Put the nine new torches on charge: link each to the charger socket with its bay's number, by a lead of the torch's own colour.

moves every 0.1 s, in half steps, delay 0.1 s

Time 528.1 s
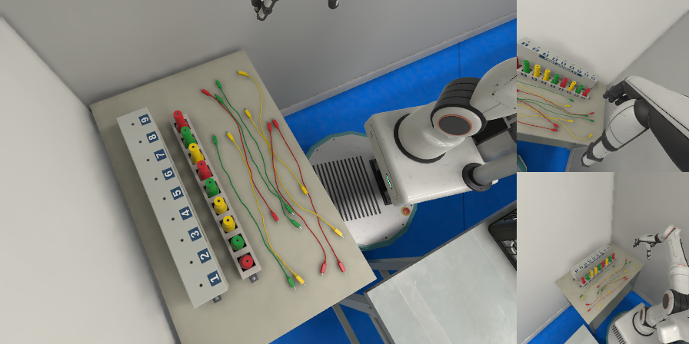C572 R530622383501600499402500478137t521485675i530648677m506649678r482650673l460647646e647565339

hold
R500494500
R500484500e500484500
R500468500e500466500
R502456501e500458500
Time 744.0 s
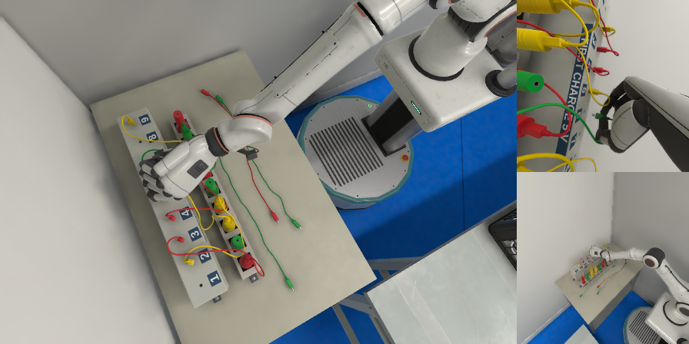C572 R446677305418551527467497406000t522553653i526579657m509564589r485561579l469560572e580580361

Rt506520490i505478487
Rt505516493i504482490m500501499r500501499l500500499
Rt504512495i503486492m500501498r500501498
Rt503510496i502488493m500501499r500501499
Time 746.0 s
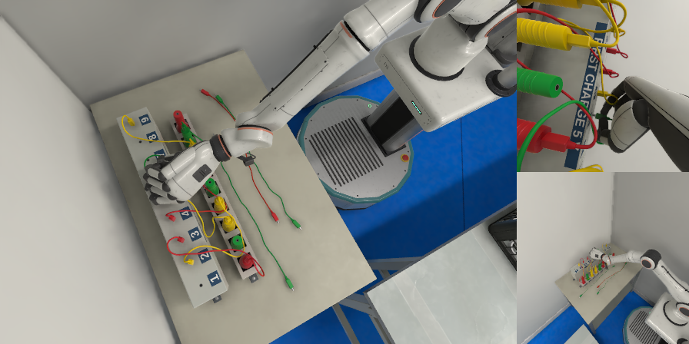C572 R445682304414546522470489405000t522553653i526579658m509564588r486562579l469559572e577585360

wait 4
R502514505
R502516505500502500500
R502518505
R502520505500500500500
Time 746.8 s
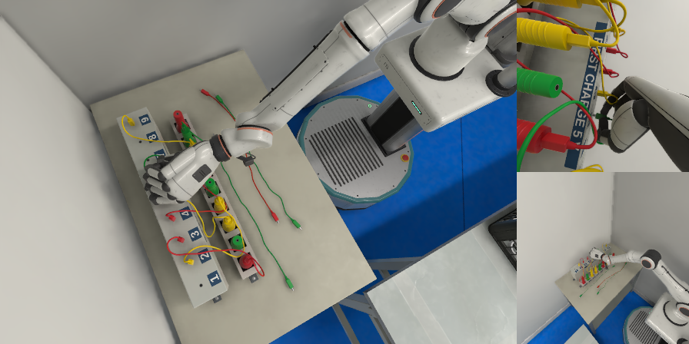C572 R445682304414546522469488406000t522553653i526579658m509564588r486562579l469559572e577585360

R502522507
R502524507
R502526507500500500500
R504528508
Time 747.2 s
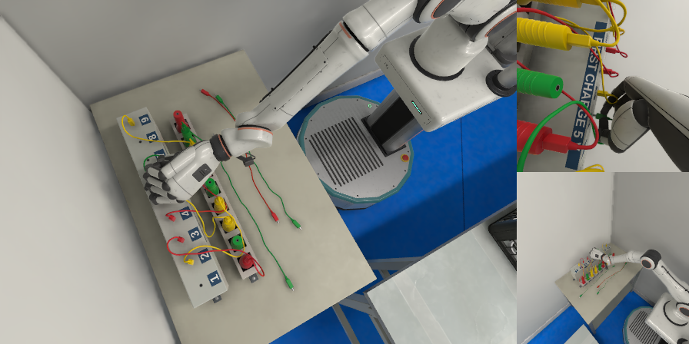C572 R445682304414546522469487406000t521554653i526579657m509564588r486562579l469559572e577585360

R504530508
R502532507500502500500
hold
R504532508
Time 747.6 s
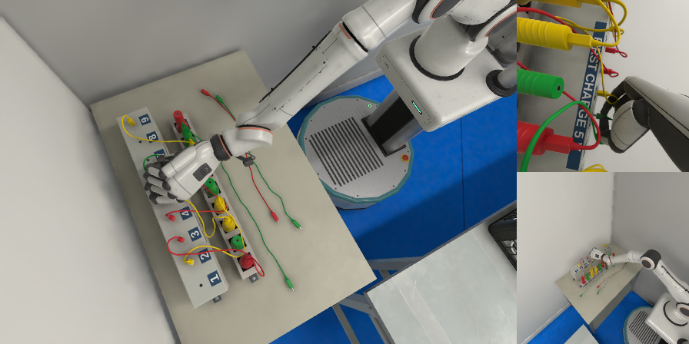C572 R445683304413545521470486406000t521554653i526579657m509564589r486562579l469559572e577586360

hold
hold
R503516503501500498500
R502500501500500500500
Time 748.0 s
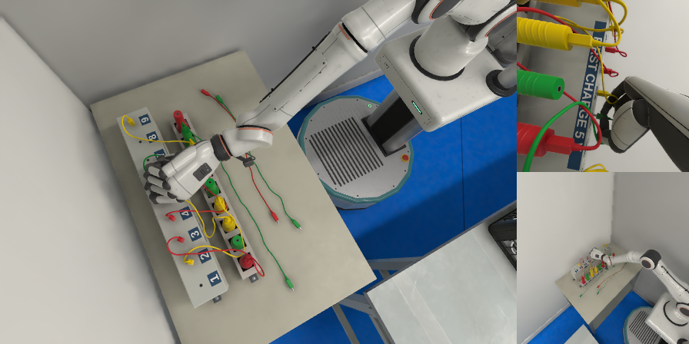C572 R445683304413545521469485406000t520554653i526579657m509564589r486562579l469559572e576586360

R502494501
R502488501
R501482503t505520490i504478486
R501476503t505516493i503482489m500501499r500500499l500501499
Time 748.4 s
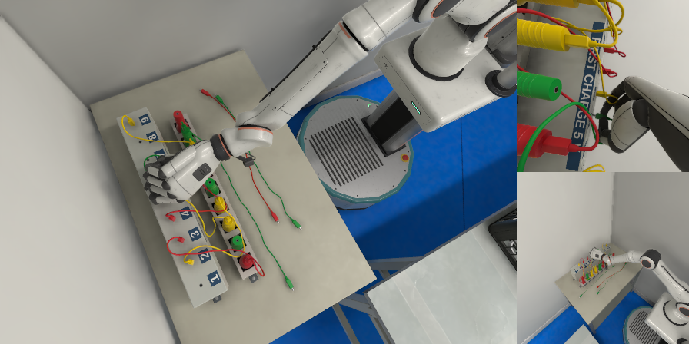C572 R445682304414546521469485406000t522554653i526579658m509564589r486562579l469559572e577584361

R503480503t504512495i502486492m500501498r500501498l500501498
R502482501t503510496i501488493l500501499
R502486501t503510496m500499500l501500500
R501494503m500499501r500499501l501499501
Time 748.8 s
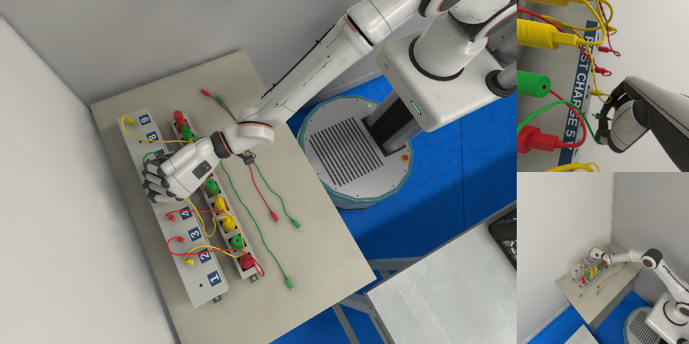C572 R445678304413545521469485406000t522553654i526579658m509565587r486562578l468560571e578582361

hold
hold
hold
R500504500504500499500
R500510500509500499500
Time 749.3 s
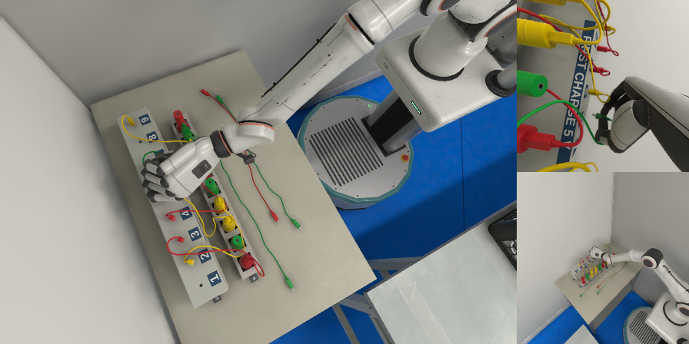C572 R445677304413545521469485406000t522553654i526579658m509564588r486561579l468559571e579582361

R501514498513500500500
R502514501511500499500
R502512501507500498500
R501508503
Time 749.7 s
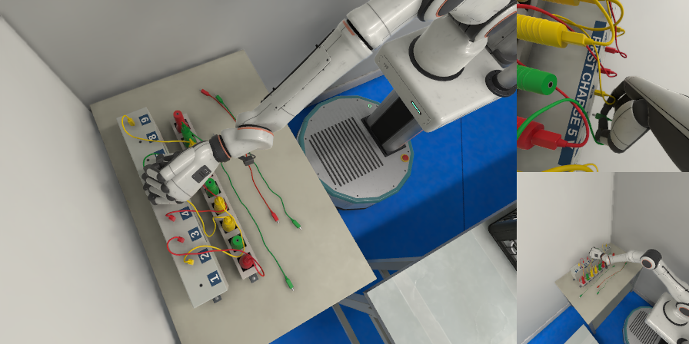C572 R445681304414544525469493405000t522553654i526579658m509564588r486561579l468559571e578584360

R503506503
R505508504
R501506503t504512495i503487493m500500501l501500501
R496506501499500502500t504514494i503485491
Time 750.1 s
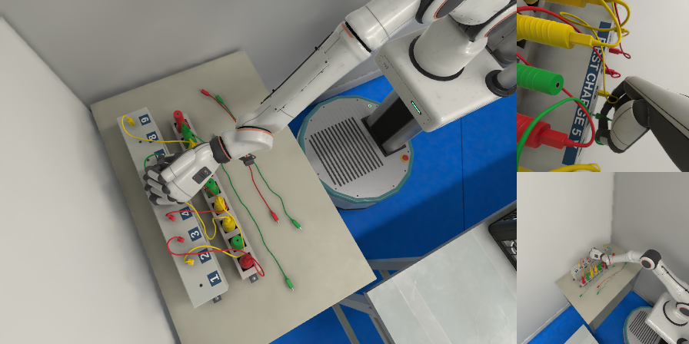C572 R445682304414544525469494405000t522553654i526579658m509564588r486561579l468559571e578584360

R497510501t504516493i503482490
R503512503498500499500t505518491i504480488
R505510504498500499500t505520490i502478486
Rt505522488i499477484
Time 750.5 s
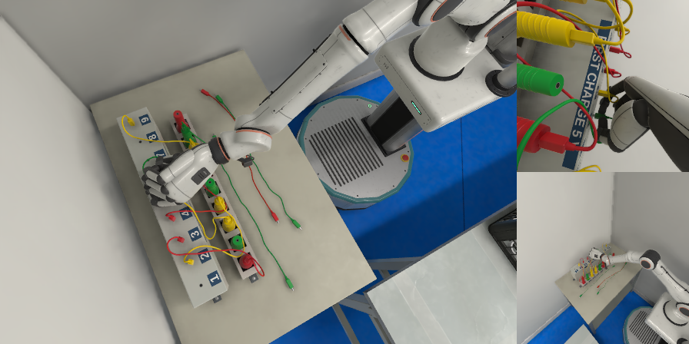C572 R444682304413544525469492405000t523554654i532579658m509564589r486561579l469559572e577586360

Ri504476484
hold
hold
hold
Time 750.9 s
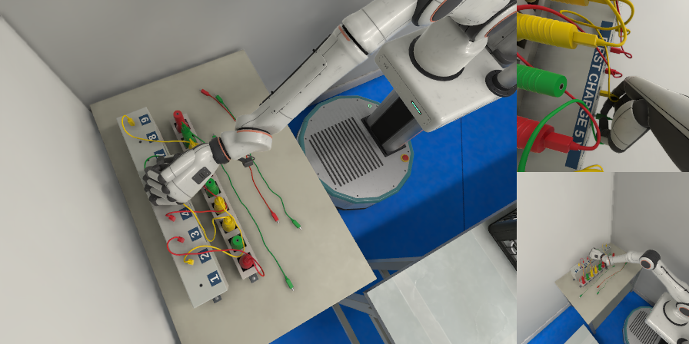C572 R445683304414544524469492405000t522554654i526579658m509564589r486561579l469559572e577586360

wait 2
R505506504
R505508504499500502500
R503510503
R502512505
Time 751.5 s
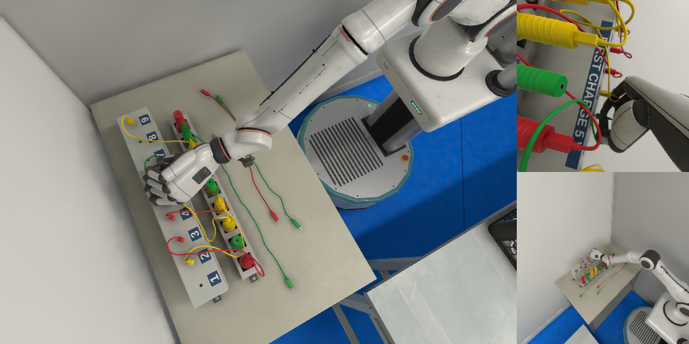C572 R445683304413544524469491405000t522554653i526579658m509564589r486561579l469559572e577586360

R502514505498500499500
R504516506
hold
hold
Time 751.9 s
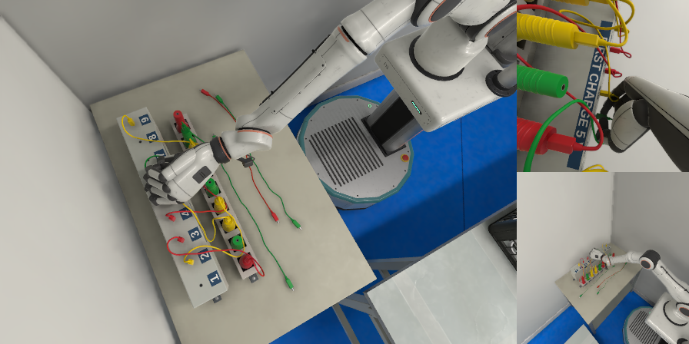C572 R445684304413544523469489405000t522554653i526579658m509564589r486561579l469559572e577586360

R504518508496500501500
R503522510490500503500
R502524507497500501500
R500526506509500499500
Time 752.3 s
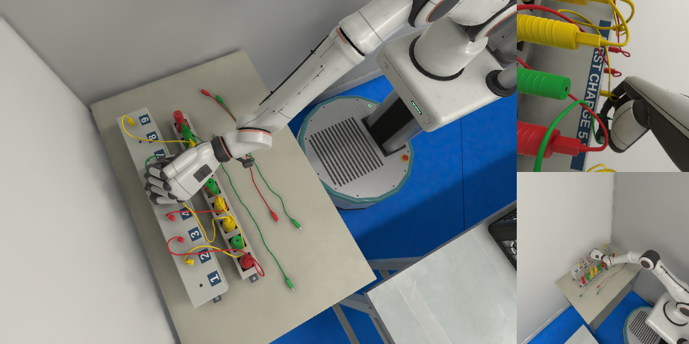C572 R445684304413544521469484406000t521554653i526580658m509564589r486561579l469559572e576587360

R502530507507500498500
R501532509498500499500
R501532509
R501532509
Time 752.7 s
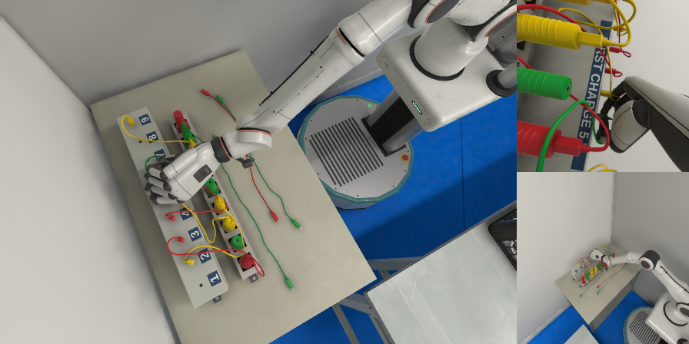C572 R444685304413544522469485406000t521554653i526579657m509564589r486561579l469559572e576587360

hold
hold
R501510504500500500500t506519491i504479487m500500502r499500501l500500501
R502490501t505509496i502490493m500498507r500499502l500500504
R502486501t504496500i500503498m500499508r500497507l501497509
